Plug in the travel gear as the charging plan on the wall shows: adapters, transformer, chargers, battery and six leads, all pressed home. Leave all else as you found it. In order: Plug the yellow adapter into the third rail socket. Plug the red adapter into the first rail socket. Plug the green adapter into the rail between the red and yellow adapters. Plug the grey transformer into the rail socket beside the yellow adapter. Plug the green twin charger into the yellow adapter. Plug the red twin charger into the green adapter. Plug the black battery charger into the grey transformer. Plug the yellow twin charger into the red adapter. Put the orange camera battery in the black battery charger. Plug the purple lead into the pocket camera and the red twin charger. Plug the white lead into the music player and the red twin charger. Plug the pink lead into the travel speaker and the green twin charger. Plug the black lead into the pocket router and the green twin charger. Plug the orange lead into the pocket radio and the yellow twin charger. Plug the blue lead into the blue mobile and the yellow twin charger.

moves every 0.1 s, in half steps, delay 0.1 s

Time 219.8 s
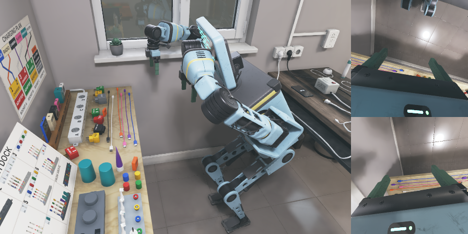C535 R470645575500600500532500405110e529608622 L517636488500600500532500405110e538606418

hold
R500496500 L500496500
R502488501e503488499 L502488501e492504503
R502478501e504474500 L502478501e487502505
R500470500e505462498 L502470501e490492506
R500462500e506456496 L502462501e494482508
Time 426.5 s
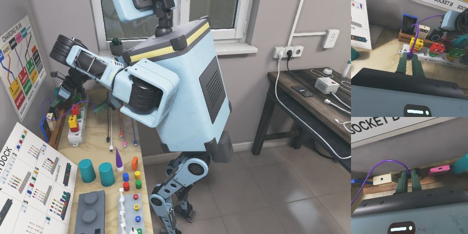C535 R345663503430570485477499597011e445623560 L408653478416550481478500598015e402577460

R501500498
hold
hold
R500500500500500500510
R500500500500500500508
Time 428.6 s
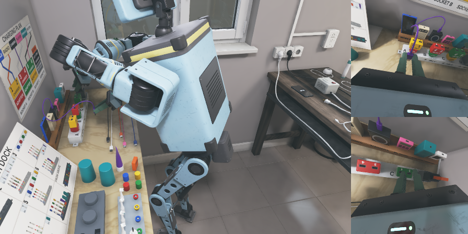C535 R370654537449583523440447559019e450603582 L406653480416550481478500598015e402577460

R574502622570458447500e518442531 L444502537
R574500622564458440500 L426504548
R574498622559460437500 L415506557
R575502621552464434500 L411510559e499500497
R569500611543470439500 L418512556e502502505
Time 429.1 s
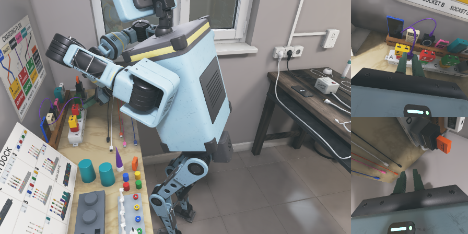C535 R390654570478578558404471502019e456591590 L386655493416550480477500597015e401575457

R561500598533478449500 L426510551
R548502576521486466500 L443510539
R531502551511492481500 L463508526
R517502528 L479506516e493522497
R507500512502500496500 Le494516495
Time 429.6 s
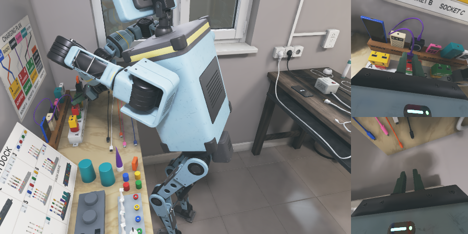C535 R401654588490571570401499487019e461588597 L373657502416550481478500598015e400579458

R501500503501500498500
hold
hold
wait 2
L502504501
L505508504500498500500
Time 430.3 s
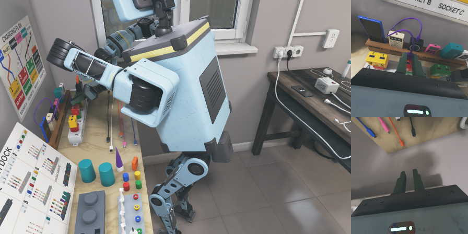C535 R401654588491571570401500487019e461588597 L373657502416551481478500598015e400580457

L505510504
L505510504
L503510504
L502510501
L500512500
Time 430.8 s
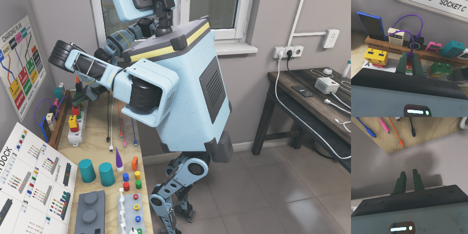C535 R401654588491571570401500487019e461588597 L373660503416550480477500597015e400582459

L500512500
L500514500500500500500
L500516500
L500516500
L500520500
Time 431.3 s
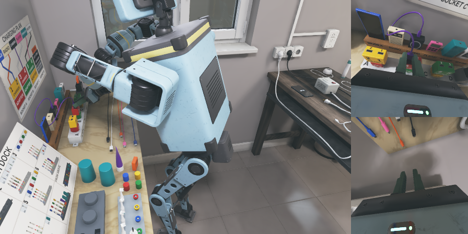C535 R401654588491571570401500487019e461588597 L373662503415549480477500597015e400584460

L500524500
L500526500
L502524501
L497502501501500498500
L500502500500500496500
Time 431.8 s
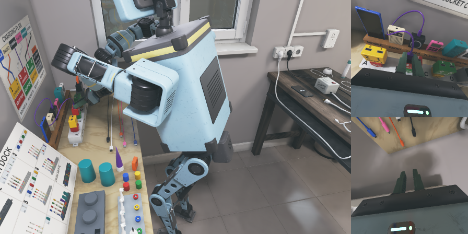C535 R401654588491571570401500487019e461589597 L373663503414547479476499597015e401586461

R497500501
L500502500
hold
hold
L502504501500502496500
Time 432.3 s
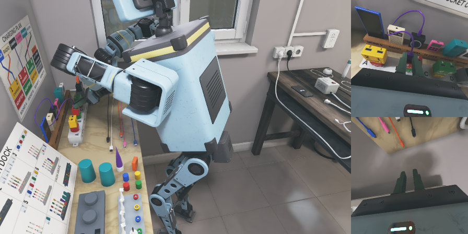C535 R401654588491571570401500487019e461588597 L373663503415549479476500597015e400585460

L502506501
hold
L500506500501500498500
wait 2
L500500500500500500500
hold
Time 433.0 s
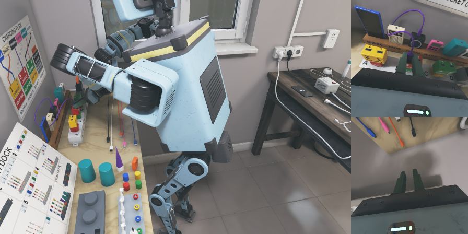C535 R401654588491571570401500487019e461588597 L373663503415549480477500597015e400585460

hold
hold
L500500500500500500510
L500500500500500500504
hold
hold
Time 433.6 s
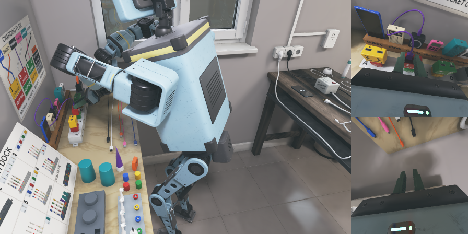C535 R401654588491571570401500487019e461588597 L373663503415549480477500597019e400585460

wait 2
R501506498 L502500501
R503518495 L506498501
R503534490 L514494502499500497500
R503558484 L523484502497502496500
R505574480 L532476498493504492500
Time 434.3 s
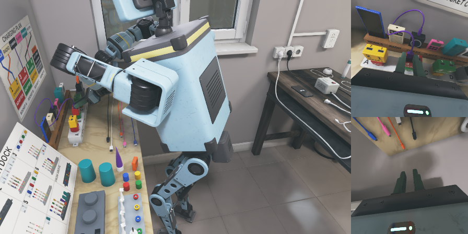C535 R401660586491571570401500487019e459593595 L376662503416550480477501597019e400584460

R508582479 L541480484482506482500
R507574481 L549492468467512471500
R504554487 L556508449454520458500
R502532492 L560518436445528444500
R500514496 L562528426443532435500e487484458
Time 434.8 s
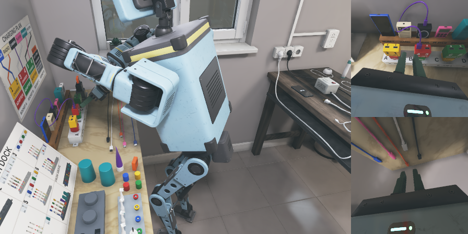C535 R403678582491571570401500487019e456603591 L389660495429565473494532595019e399578454

L564532422444538431500e483494452
R500500500 L566532423451542427500
L568532424457544424505
L565530425463546424500
L566532423471550422500
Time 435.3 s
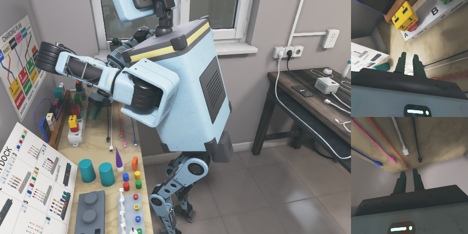C535 R403679581491571570401500487019e456603591 L406668475467585459557553563024e394580439

L567532426478550421500
L563530428485546426500
L557526437491536440500
L546522447495526455500e496524458
L532516462497516474500
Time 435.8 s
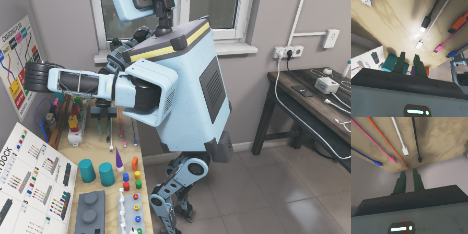C535 R403679581491571570401500487019e456603591 L423676456505588452597508525024e391589423

L520510476500508487500
hold
hold
L500500500
hold
R501502498 L501504503
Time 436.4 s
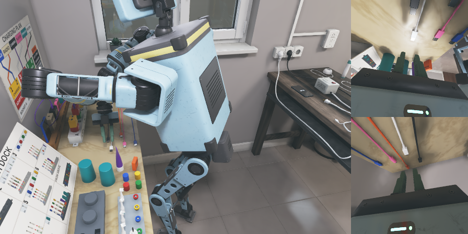C535 R403679581491571570401500487019e456603591 L426678452510587451598499519024e391590420

R501510494 L498512508
R502522487 L498522514500502500500
R502534481 L498536523
R501540479500502500500 L498542528500502500500
R501538485 L498542523
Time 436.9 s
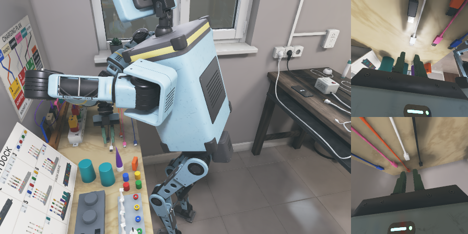C535 R403684578491571570401500487019e454607588 L426684456510587451598499518024e391596427

R502532492 L498536513500502500500
R501526498 L501530503
R501522503 L501524498
R498514504 L502516496
R499508502 L499510497
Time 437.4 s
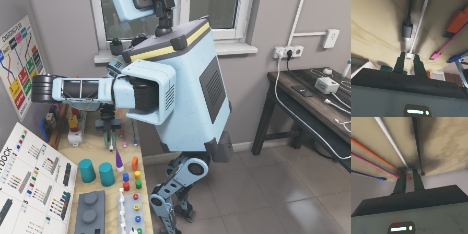C535 R403692577491571570401500488019e454612586 L426692458510586450598499517024e391601429

R500504500
hold
hold
R500504500500500500481 L498504499500500500476
hold
hold
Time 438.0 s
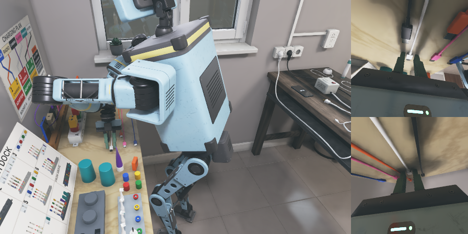C535 R403692577491570570401499488012e453612585 L425692458509586450599500517017e391601429

hold
R503500499 L504500502
R503490499 L504490502
R501474498 L501474503
R500454496 L498454504
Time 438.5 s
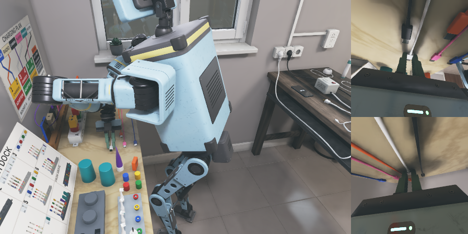C535 R403689577491571570401500487011e454610586 L426690458509587451599499517015e391600429

R501440494 L497440505e500454496
R501426494 L497424507
R497418492 L497418510499500502500
R494418488498504504500 L495422511501496507500
R486426482492508512500 L489434514501490516500
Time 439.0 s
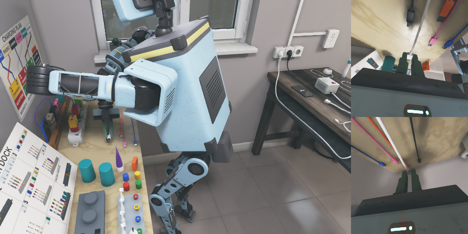C535 R403672575491571570401499488011e454599589 L425672460508587451598500517015e391586426

R471436473483512525500 L479446521502482528500
R455448465475518537500 L469462527503474539500
R440462453468524547500 L462476533508466553500e516452541
R430472446461528552500 L456484536511462561500e515460547
R425480444457530552500 L454488540516460563500e515468547
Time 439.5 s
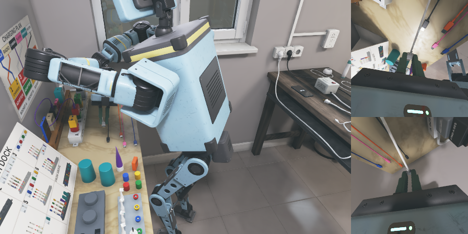C535 R390656564475581553408464512011e455595590 L416661468484588455582537543015e394574434

R423488443453532551500 L454490540521460563500e517472548
R420488439450534549500 L452486539525462563500
R421496438447534545500 L455490538530462561500
R421500438444534542500 L454490540536464559500
R421500438441534538500 L454488540539466557500
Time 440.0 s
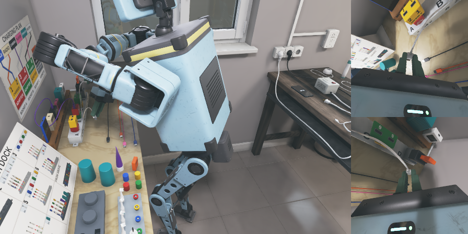C535 R371654549454584527435447555011e453603587 L405658477453580462536556574015e399569446

R422504436438532532500 L456488541544468557500
R421508438436532527500e496530485 L456488541547470554500e515502538
R423514438435530524500e487550463 L456488541549472550500
R427518440441526520500e490560453 L458488542548476548500
R434522448453520515500e487548449 L461490539543482541500
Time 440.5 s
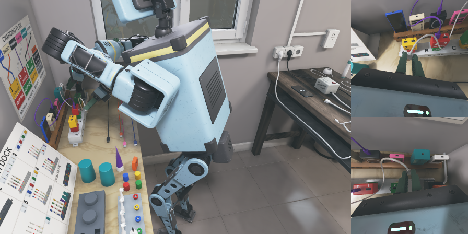C535 R351656532437577495468480593011e449616577 L393654488425562475488525596015e402570455

R448528457464514509500e485534453 L466498533533488529500
R462520468480508506500 L473496525521494517500
R476510482492504503500 L483496516511498510500
R491510491497502501500 L495500506
L499500502502500501500
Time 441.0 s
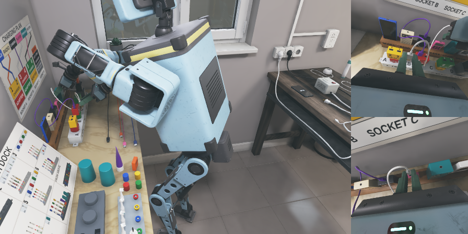C535 R340660523431571485478500598011e447620568 L386653495416550481478500598015e403573459

hold
hold
R500502500
R502506501502498501500
R504510502
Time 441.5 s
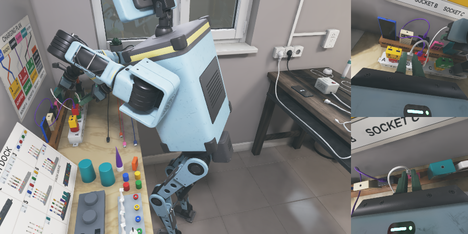C535 R340661523431571485478500597011e447621568 L386653495416550481478500598015e402573458

R503510504502498501500
R503510504
R502512501
R500512500
R500512500
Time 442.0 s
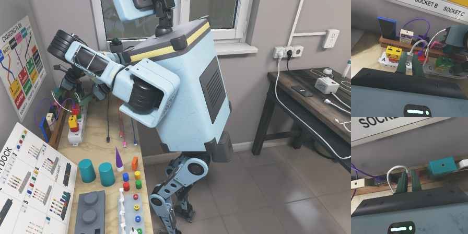C535 R341664524431570484477499597011e447622568 L386653495416550481478500598015e402573458

R502514501
R502516501500500500500
R501520503
R501524503
R501528503
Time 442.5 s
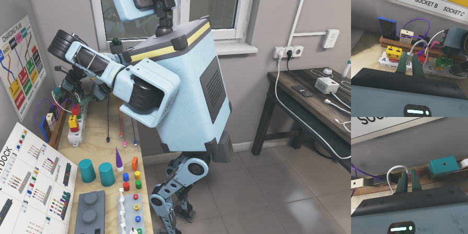C535 R341665524429569484476499597011e448623569 L386653495416550481478500598015e402573458

R501530503
R501528503
R501534503
R497502501500500500500 L497502501
R499502502502500496500
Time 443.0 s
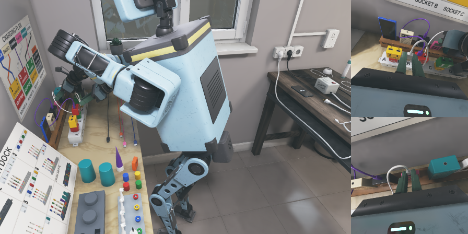C535 R341666524428568484476498597011e448624569 L386654495416550481478500598015e402573459

hold
hold
R502504501
hold
R500504500499500497510
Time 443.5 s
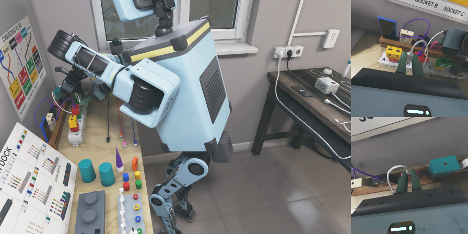C535 R341666524429569484476498597011e448624569 L386653495416550481478500598015e402573458

R502504501500502496508
hold
hold
L500500500
R502496501
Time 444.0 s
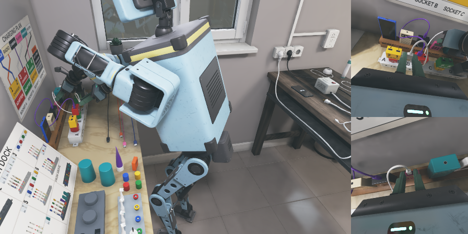C535 R341666524430570485477499597019e448624568 L386653495416550481478500598015e402573458

R505490503
R513478504502498501500
R523468507503498499500
R536460517509492500500
R550456531520486501500
